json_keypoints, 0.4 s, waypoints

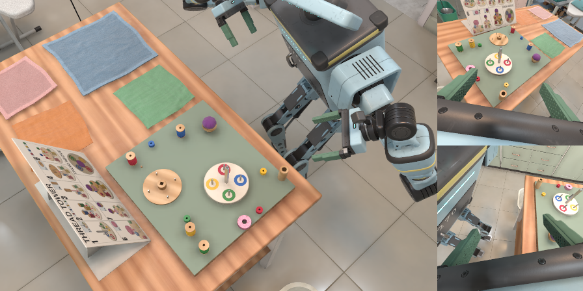R 326 -61 274, -21 74 -64, 83 48 28, 110. L 332 382 293, 70 -46 -55, -54 -84 0, 110. Base. Camera 816 772 1202, -22 -46 -86, -90 43 0
{"right": {"points": [351.0, -149.4, 351.6, 272.0, -91.8, 256.3, 380.5, -29.9, 292.5]}, "left": {"points": [248.3, 436.7, 359.0, 296.7, 327.6, 292.8, 367.5, 436.6, 292.6]}, "base": [0.0, 0.0, 0.000]}

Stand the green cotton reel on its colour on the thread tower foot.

{"right": {"points": [350.9, -149.3, 351.7, 271.9, -91.8, 256.4, 380.3, -29.8, 292.6]}, "left": {"points": [386.6, 481.9, 314.2, 446.6, 365.5, 275.7, 497.5, 477.9, 234.8]}}
